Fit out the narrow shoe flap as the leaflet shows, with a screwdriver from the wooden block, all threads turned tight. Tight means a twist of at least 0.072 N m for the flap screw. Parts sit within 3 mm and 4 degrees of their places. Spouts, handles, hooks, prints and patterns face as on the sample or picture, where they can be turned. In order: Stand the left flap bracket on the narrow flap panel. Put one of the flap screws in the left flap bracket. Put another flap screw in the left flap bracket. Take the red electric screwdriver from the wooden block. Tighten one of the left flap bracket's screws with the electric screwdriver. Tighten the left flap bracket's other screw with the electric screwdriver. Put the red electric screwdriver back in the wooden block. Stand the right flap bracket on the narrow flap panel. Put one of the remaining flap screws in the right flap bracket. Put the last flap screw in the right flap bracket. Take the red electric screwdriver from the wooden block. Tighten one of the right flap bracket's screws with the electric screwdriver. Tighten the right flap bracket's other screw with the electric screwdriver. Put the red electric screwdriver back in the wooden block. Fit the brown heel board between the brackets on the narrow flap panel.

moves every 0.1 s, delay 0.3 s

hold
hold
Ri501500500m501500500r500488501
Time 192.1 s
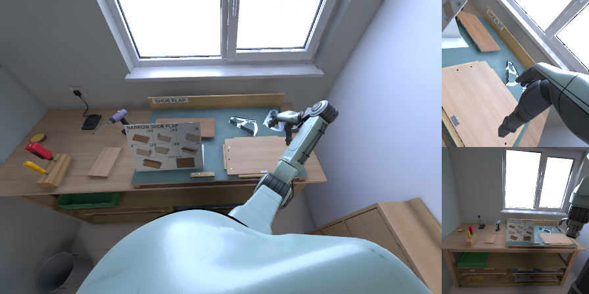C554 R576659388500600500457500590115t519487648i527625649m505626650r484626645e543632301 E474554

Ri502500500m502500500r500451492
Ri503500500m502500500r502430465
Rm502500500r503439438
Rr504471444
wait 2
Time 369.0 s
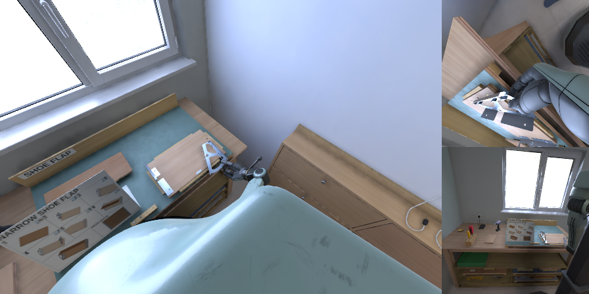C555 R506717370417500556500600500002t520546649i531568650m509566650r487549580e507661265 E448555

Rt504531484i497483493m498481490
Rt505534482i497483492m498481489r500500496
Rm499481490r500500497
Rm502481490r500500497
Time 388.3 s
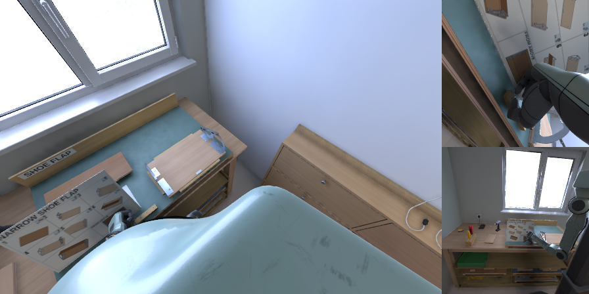C555 R396717290530587540421500561006t522538629i524574630m508552590r487549580e490665240 E448555

hold
Rt500504500i500497501
Rt500506500i500496501
Ri501495500
Ri501494500
Rt500502500i501494500
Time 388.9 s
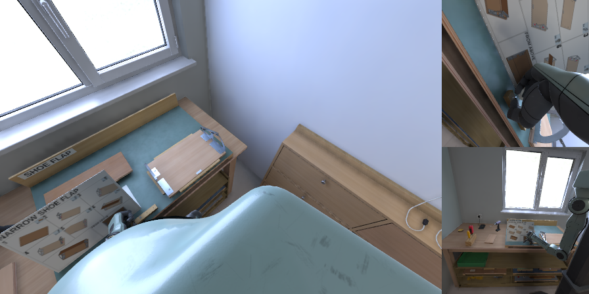C555 R396717289530587540421500561004t522540629i524573631m508552590r487549580e490665240 E448555

Rt500503500i500495500
Rt500503500i500495500
Rt500500499i500498499
R500500500t501503498i501496497m500500498r500500498
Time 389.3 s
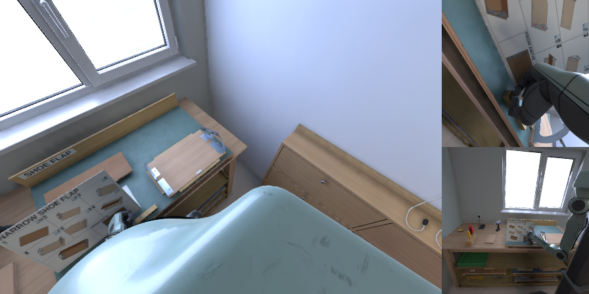C555 R396717289530587540421500561000t522544629i525567631m508552590r487549580e490665240 E448555

Rt501505496i502493495m500500496r500500496
Rt501506496
Rt501507496i501493496m500500496r500500496
Rm500500496r500500497
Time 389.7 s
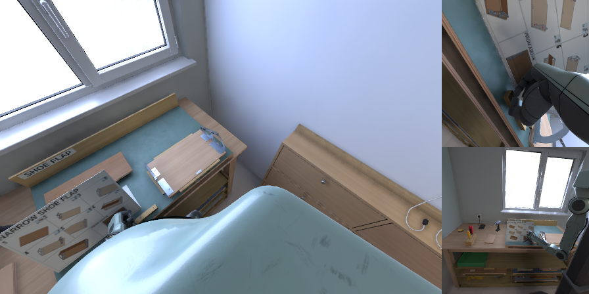C555 R395717289530587540421500561000t522544629i525566631m508552589r487549579e490665240 E448555

Rm500500496r500500497
Rm500500496r500501497
hold
Rm500500496r500501497
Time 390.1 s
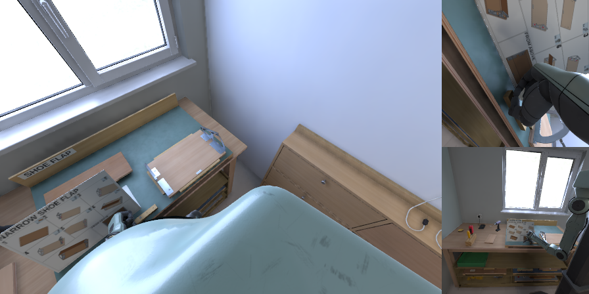C555 R395717289530587540421500561000t522544629i525566631m508552583r487549574e490665240 E448555

hold
Rm500501497r500501497
R500498500
R500493500
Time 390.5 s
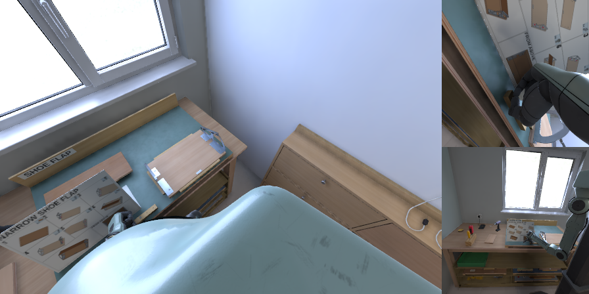C555 R395717289530587540421500561000t522544629i525566631m508552579r487550571e490665239 E448555

R500490500m500501499r500501499
R501490500
R503486502499499500500
R507481505498497500500
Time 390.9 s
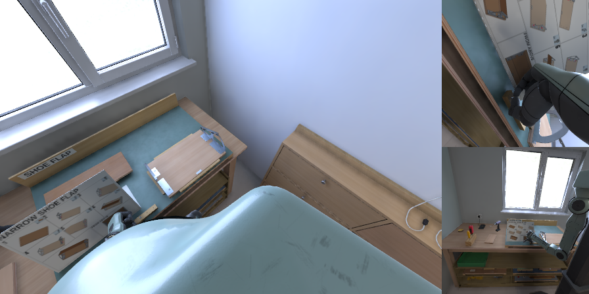C555 R395715289530587540420500561000t522544629i525566631m508553577r487551568e490665240 E448555

R515477511497496500500
R525474519496497499500
R532473525496498499500
R537476529497498499500
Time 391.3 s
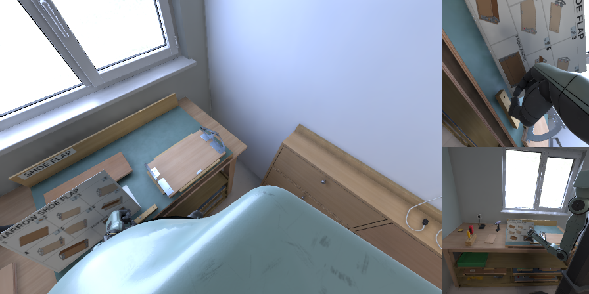C555 R398708291529588539419501558000t522544629i525566631m508554576r487552568e493665239 E448555

R539480530498499498500
R540483530499500498500
R540487531499500498500
R538489531500500498500
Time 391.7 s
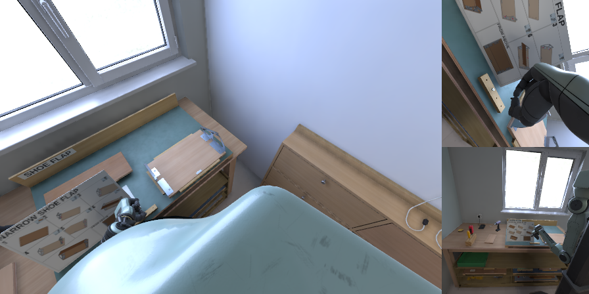C555 R413697302528589535416505555000t522544629i525566631m508554576r487552568e500665235 E448555

R537492531501500498500
R536495533501500498500
R534498534501499498500
R533500536
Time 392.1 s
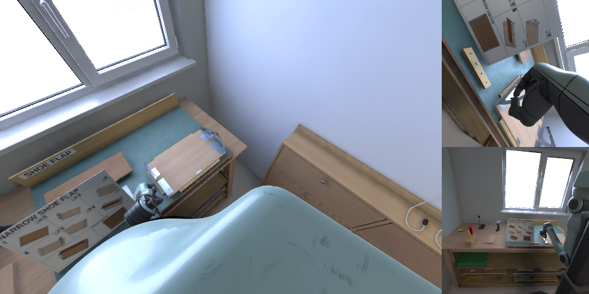C555 R430691316530589533416508554000t522544629i525566631m508554576r487552568e501664229 E448555

R533502539502499499500
R533504540502499499500
R533506541502499499500
R533508541502499499500
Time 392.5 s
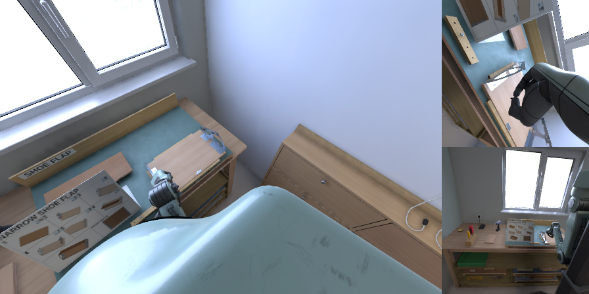C555 R446691331531589534416509553000t522544629i525566631m508554576r487552568e495665230 E448555

R533508541502498500500
R533508542503498501500
R533509542503498501500
R533510541502497501500
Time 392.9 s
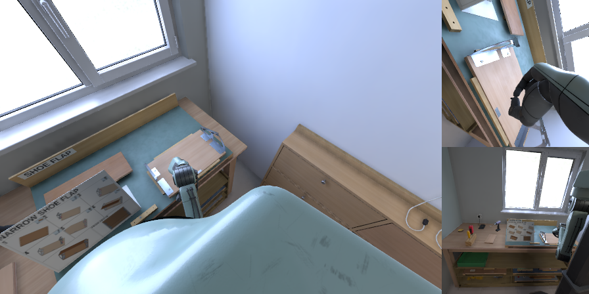C555 R461693350530588537414508551000t522544629i525566631m508554576r487552568e491665239 E448555

R533511540503497501500
R533512540503497502500
R533514539503496502500
R532517535502496502500
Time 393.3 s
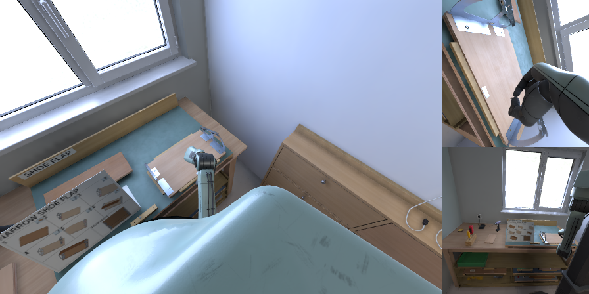C555 R476698369526587541412504547000t522544629i525566631m508554576r487552568e491664253 E448555

R529519531502497502500
R523519524502497502500
R516517516
R511515510
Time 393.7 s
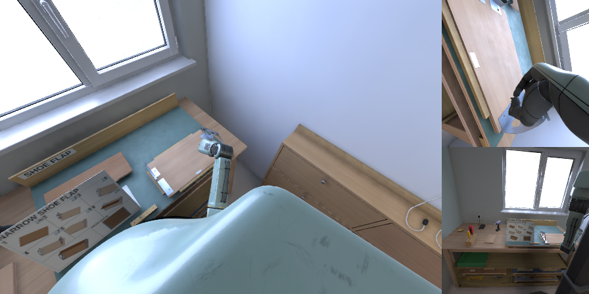C555 R491705385521587546409500542000t522544629i525566631m508554576r487552568e495661268 E448555

R507512506
R503507503
R501502501
hold
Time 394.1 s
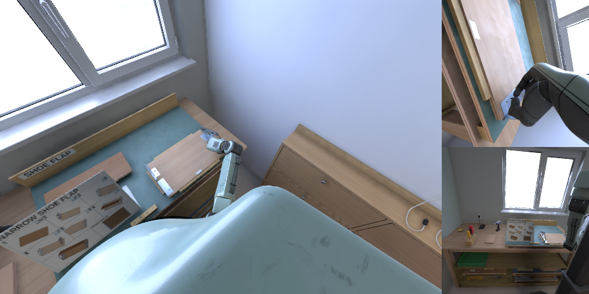C555 R497712392519586547408498540000t522544629i525566631m508554576r487552568e498659274 E448555

hold
hold
hold
hold
R500501501
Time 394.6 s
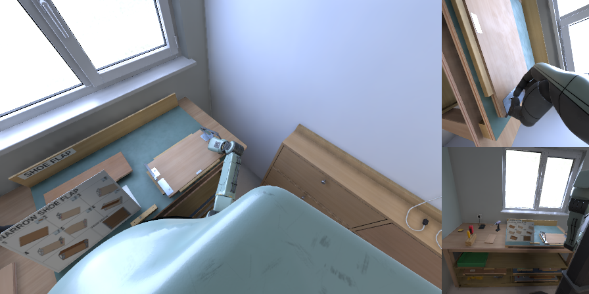C555 R498713393519586547409498540000t522544629i525566631m508554576r487552568e498659274 E448555

R501502502
R501502502
hold
R500501500
hold
